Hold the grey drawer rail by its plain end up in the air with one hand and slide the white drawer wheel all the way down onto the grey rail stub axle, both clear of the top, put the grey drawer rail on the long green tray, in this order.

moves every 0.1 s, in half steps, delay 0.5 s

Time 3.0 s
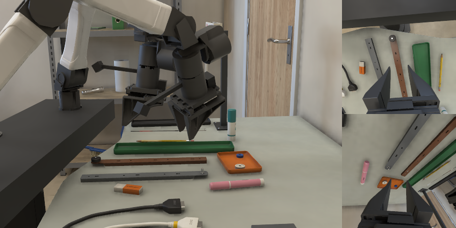C515 R506572471521589540440480577038 L463572497484599496504504600044

R587534523506460461500 L457544420505488507500
R577536520504466466500 L470540434504490506500
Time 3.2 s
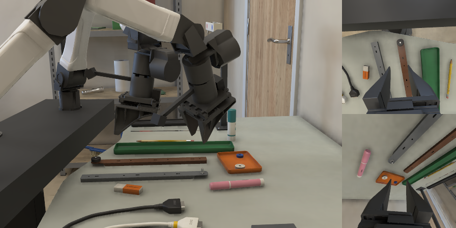C515 R513574473525586545430484570038 L459575490481598497502503600044

R561532517503472472500 L485532450
R544526515 L495526469
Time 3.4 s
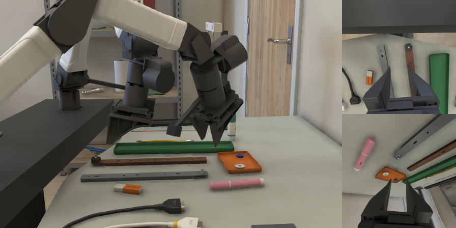C515 R520577475527583549423489562038 L455579483478598499499501600044

R526522511 L500518482
R514516507502492492500
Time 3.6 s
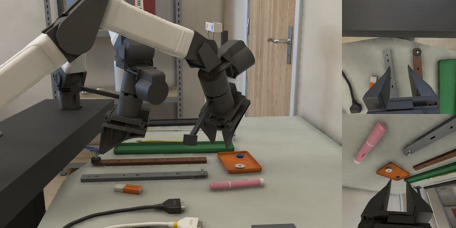C515 R526580477530580553417495555038 L451583477476597501498499600044

L502506492499496502500
hold
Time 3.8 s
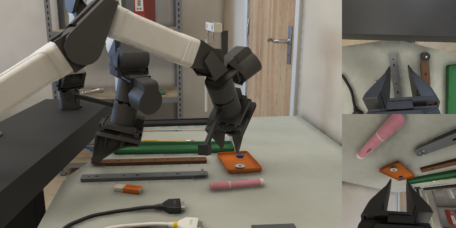C515 R532583478532577555413501549038 L448586473474597502496497600044

hold
hold
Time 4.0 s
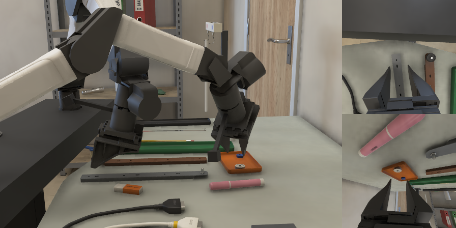C515 R535585479533575557411505545038 L448588471474597502495497600044

R504502504 L498502495
R507506508502500496500 L499506493497498501500
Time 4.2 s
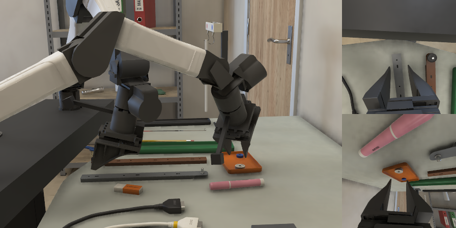C515 R536586479533575557410506544038 L448588470474597502495497600044

R512510513504504496497 L503510490
R516520517504508496500 L506518487496496500500
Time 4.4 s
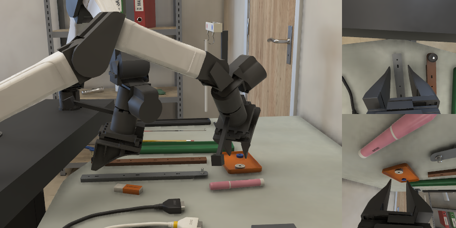C515 R536586479533575557410507544038 L449589470474596502494497600044

R520528519504510496500 L506524487
R516536517 L506530487
R512536513 L503534490
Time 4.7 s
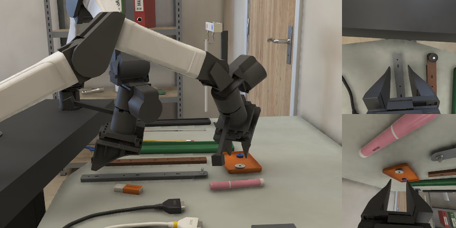C515 R536586479534575557410507544038 L449589470474596502494497600044

R508532506501506498500 L501532494499498502500
R505528503 L499528497
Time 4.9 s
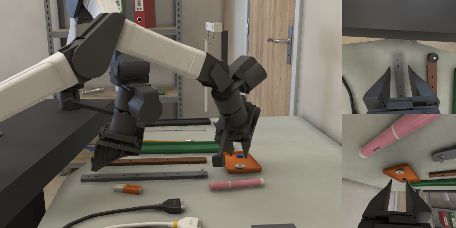C515 R536587480534574558410507543035 L449589470474596502494497600044

R504524502500504500500 L499522497
R502520501 L500516496499498502500
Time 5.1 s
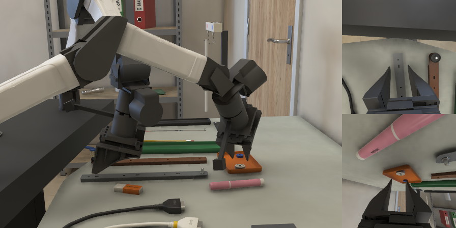C515 R537589481535573558411507545035 L449591469474596501494497600044

hold
hold
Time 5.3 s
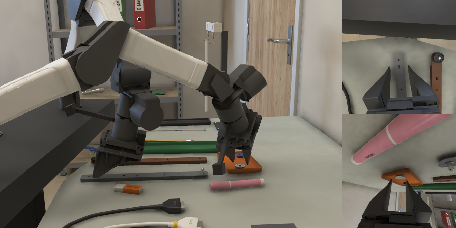C515 R537592482536573558411507546035 L449593469474596501494497600044

hold
R499504502500504500500 L500506496
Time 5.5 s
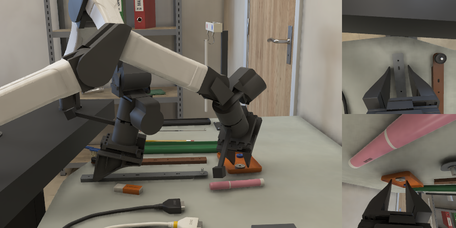C515 R538594482536573558412507546035 L449595469473596501494497600044

R500498504501502498465 L498508495498500499460
L498508495498500499460
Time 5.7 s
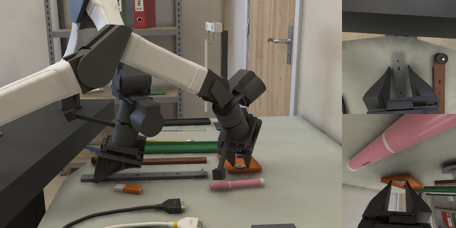C515 R538595483537573558412507547035 L449596469473596501493497600044

R499496502 L498508499500500500469
R498498499
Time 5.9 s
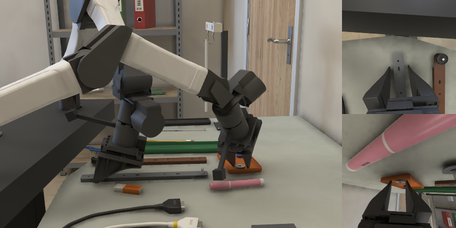C515 R538595483537573558412508547035 L449596469472596501493497600044

hold
hold
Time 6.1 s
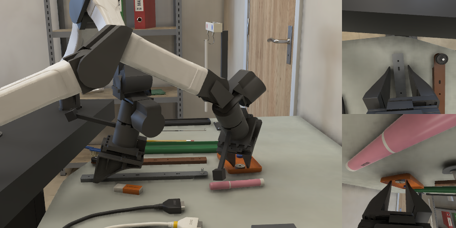C515 R538595483537573558412508547035 L449596469472596501493497600042

R487496498497500505500 L495490506504500502500
R477488497497494510500 L491470513506498505500
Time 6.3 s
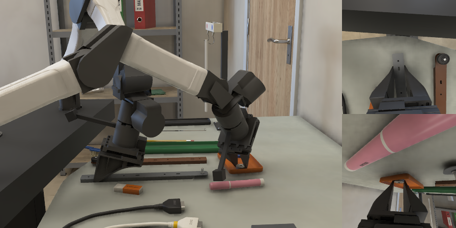C515 R538594483538572558412508547024 L449596468472596500493498600026

R470462496500486509500 L490446515506500505500
R463432497503476508500 L493424514
R453398495504464504500 L496418507501502503500
R440382495505452503500 L499424502497504501500
R426388483504446502500 L499444502
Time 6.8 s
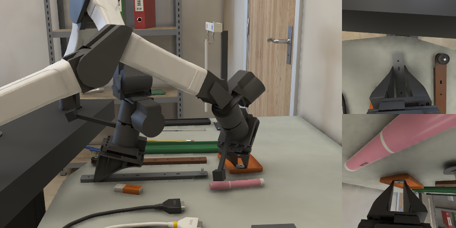C515 R538594483538572558412508547024 L449596468472596500493498600026

R413402477502442501500 L496464503
R403430470500444500500
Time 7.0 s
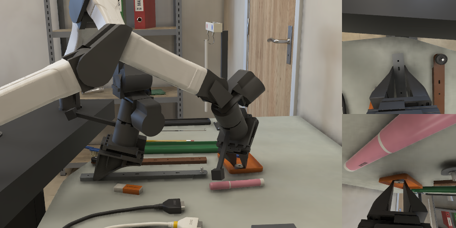C515 R537594483536573558412507546024 L448594469472596501493497600026

R404454468499448497500
R416484472499458497500
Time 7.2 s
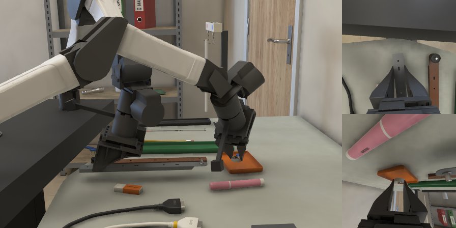C515 R535587483533572561409506541024 L449588469472596501493497600026

R435504479502468496500
R455520487501478498500
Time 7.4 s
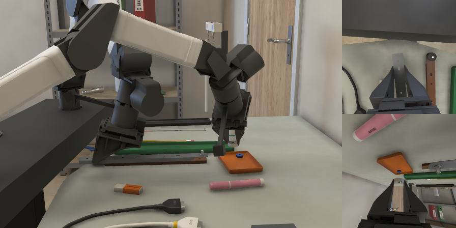C515 R532577482527571565405507532024 L449583469472596500494498600026

R474528494500486500500
R491522500
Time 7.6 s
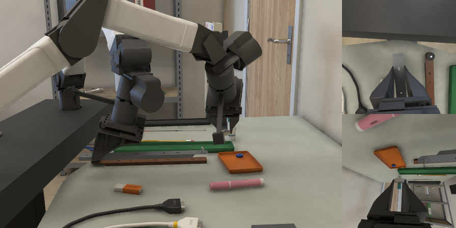C515 R526570480519571568402507520024 L449582469472596501494498600026

hold
R503508504
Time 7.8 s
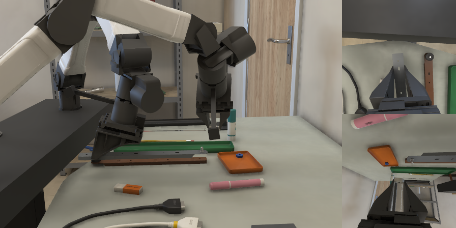C515 R519568477512572569401507510024 L449582469472596501494497600026

R503504504504498497500
hold
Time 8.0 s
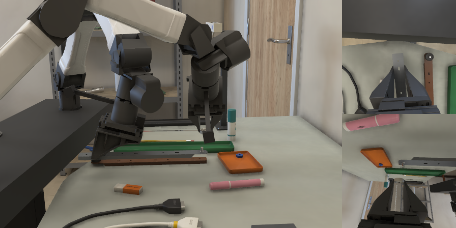C515 R514570475507573568400505504024 L449582469472596501494497600026

hold
R504502504
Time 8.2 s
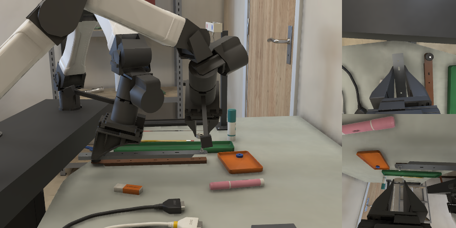C515 R513572475505573568400505502024 L449582469472596501494497600026

R507508504504498497500
R506514501
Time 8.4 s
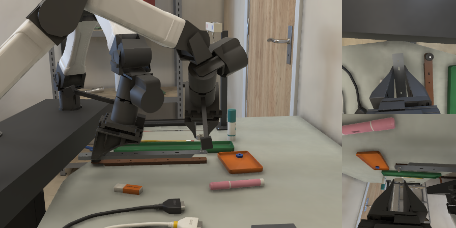C515 R513573475505573568400505501024 L449582469472596501494497600026

R505522498503498499500
R501522498
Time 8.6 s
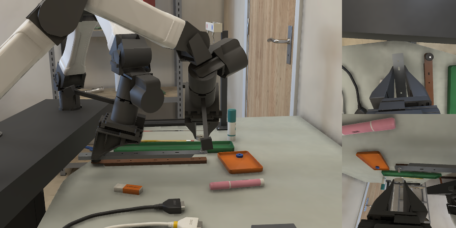C515 R513574475505573568400505501024 L449582469472596501494497600026

R501518498
hold
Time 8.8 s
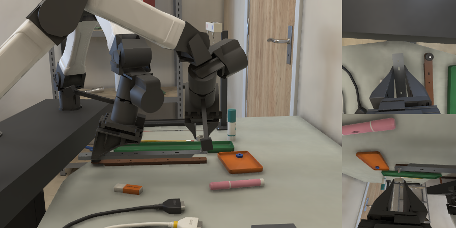C515 R513574475505573568400506501024 L449582469472596501494497600026

hold
R503504504
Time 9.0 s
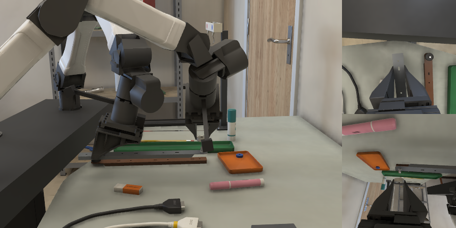C515 R513574474505573569400506501024 L449582469472596501494497600026

hold
hold
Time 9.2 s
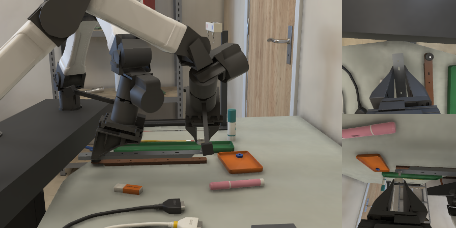C515 R513576474505573568400505502024 L449582469472596501494497600026

R502508501500498500500
R500514500500500500500
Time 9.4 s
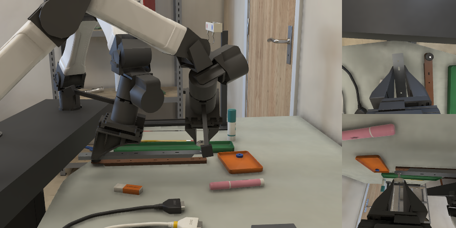C515 R513577474505573568400505502024 L449582469472596501494497600026

R499516502499500502500
R496512504499498502500
R501504507500498500500
R504494506502498496500
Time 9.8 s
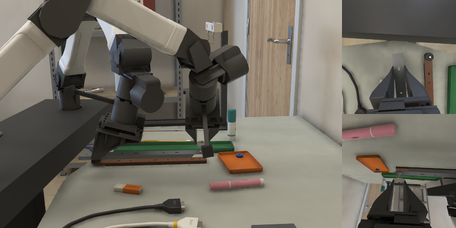C515 R513577474505573569400506501024 L449582469472596501494497600026

R505492503502500496500
R507494499
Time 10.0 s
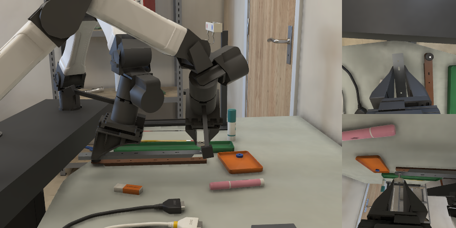C515 R513577474505573568400505501024 L449582469472596501494497600026

R506502496
R505508498501500498500
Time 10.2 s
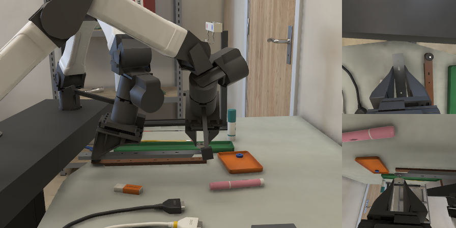C515 R513578474504573568400505501024 L449582469471596501494497600026

hold
R504506502
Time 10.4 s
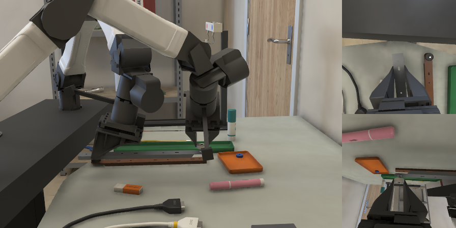C515 R513578474504573568400505501024 L449582469471596501494497600026

hold
hold
R503508504
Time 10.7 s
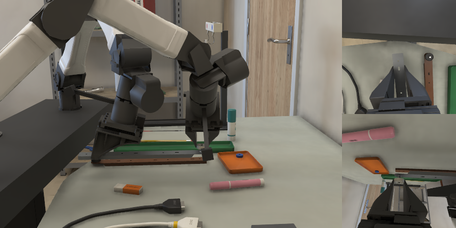C515 R513579474505573568400505501024 L449582469471596501494497600026

R504512506
R502518505
R503520504499500497500
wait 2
L501494498498502499500
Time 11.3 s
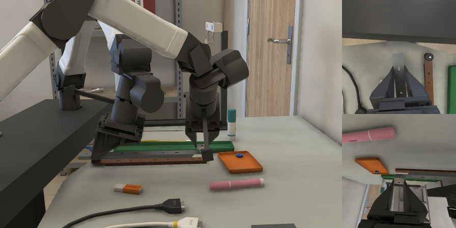C515 R513579474504573568400505501024 L449582469471596501494497600026

L501494498
R504508500498500499518
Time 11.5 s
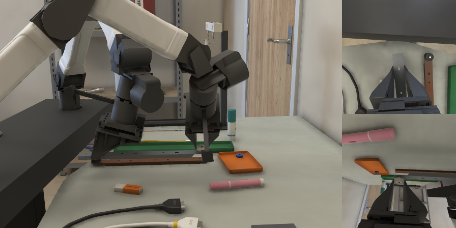C515 R513580474504573568400505501024 L449582469471596501494497600026

hold
R504506500
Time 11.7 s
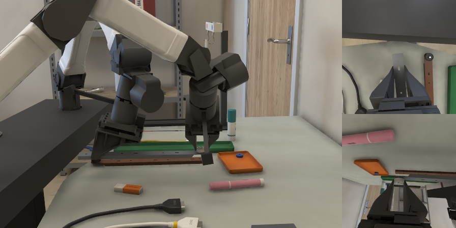C515 R513581474504573568400505501024 L448582469471596501494497600026

hold
R501502498
R495492497496500503500
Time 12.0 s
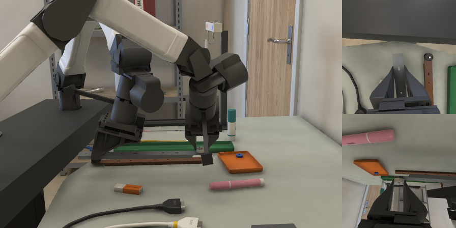C515 R513581475504573568400505501024 L448582470471596501494497600026

R488480492497500505500 L503496499496502498500
R487464485498498504500 L508498497495504497500
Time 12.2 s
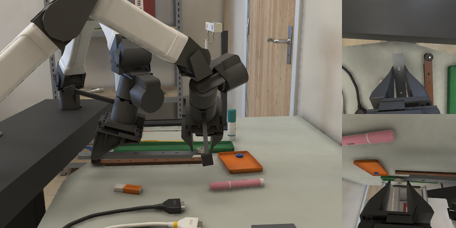C515 R513581475504573568400505501042 L448582470471596501494497600026

R487450473501496503500 L513502502494506495500
R485444450502494501500 L522506518493506492500
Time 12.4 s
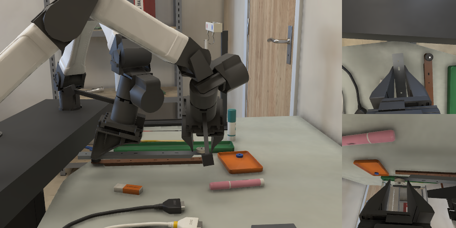C515 R513581475504573568400505501042 L448582470471596501494497600026

R481448426 L532508543496506491500
R480458405 L540508571497506492500
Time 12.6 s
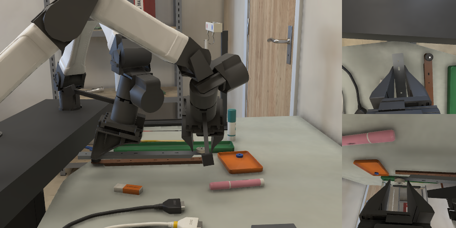C515 R513581475504573568400505501042 L448582470471596501494497600026

R479468398501496503500 L548508593499508493500
R486474411502496501500 L548506606
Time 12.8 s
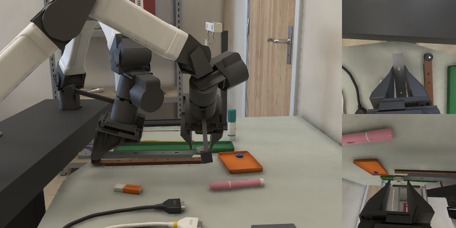C515 R512579474504573568400504501042 L449582470471596501495497600026

R490478430503496499500 L547506613498510495500
R492482458 L546506614498512495500
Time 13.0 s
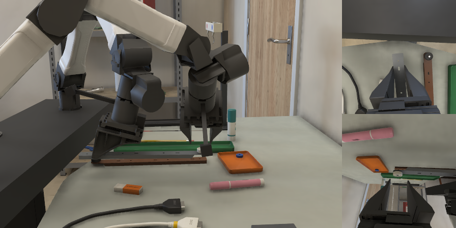C515 R512574470504573568400505501042 L449582471472596500495499600026

L547508613
L547508613
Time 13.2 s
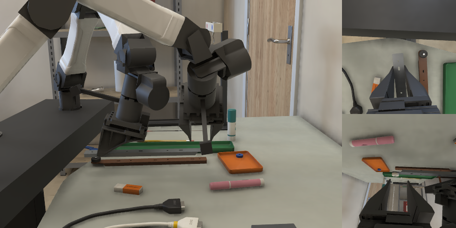C515 R512571463504573568400504501042 L452583476473596500495498600026

R493494501 L546508610498512495500
L545510603
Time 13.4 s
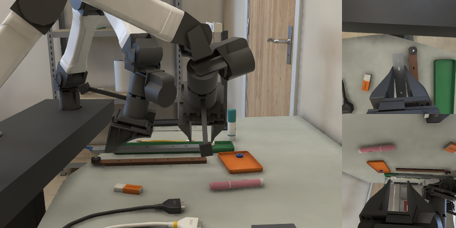C515 R511570455505573568400504502042 L455583485473596501494498600026

L539514591
L531520573497510496500
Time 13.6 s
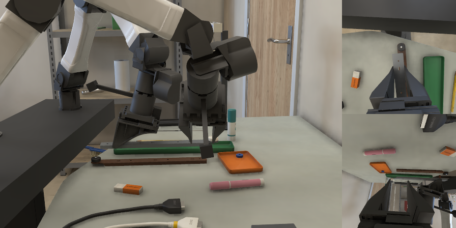C515 R511569452505573568400505502042 L458583493473596501495498600026

L519526556498508499500
L511526537
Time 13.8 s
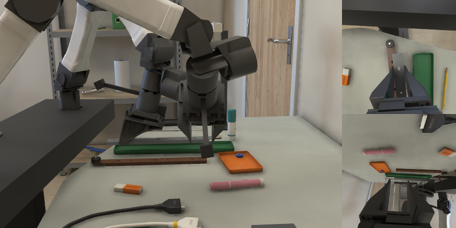C515 R511569451504573568400505501042 L461584502473596501495498600026

L504524524500506500500
L504516513500504500500
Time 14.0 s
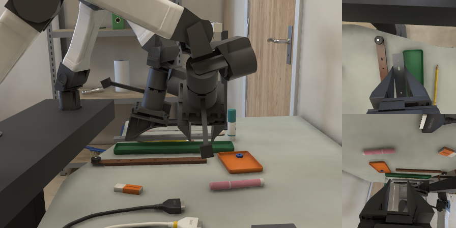C515 R511569451504573568400505501042 L464585509473596501495498600026

hold
hold
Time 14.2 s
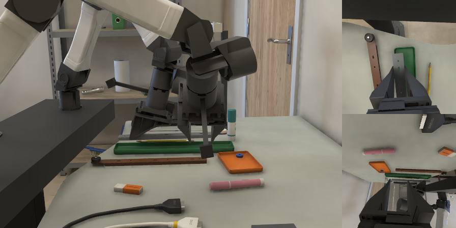C515 R511569451504573568400505501042 L466586515473596501496498600026

hold
L507510499500502496500
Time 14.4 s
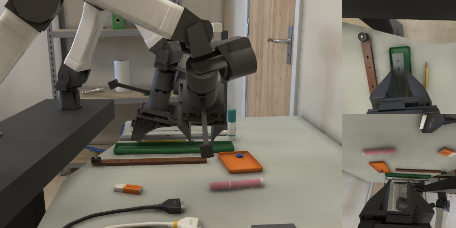C515 R511569451504573568400505501042 L466588518472596501497498600026

L509518496
L508526497502502496500
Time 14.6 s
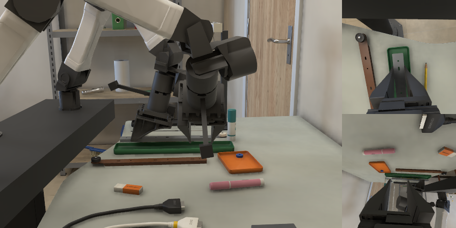C515 R511569451504573568400505501042 L466589519472596501498498600026

L507532499
L506532501503500499500
L504528502
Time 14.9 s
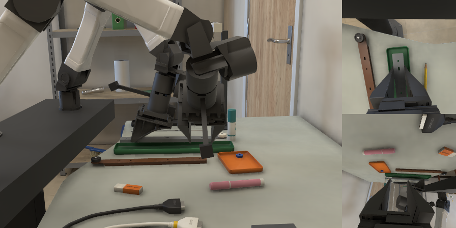C515 R511569451504573568400505501042 L466589519471596501498498600026

L504522502
L504516502501498498511
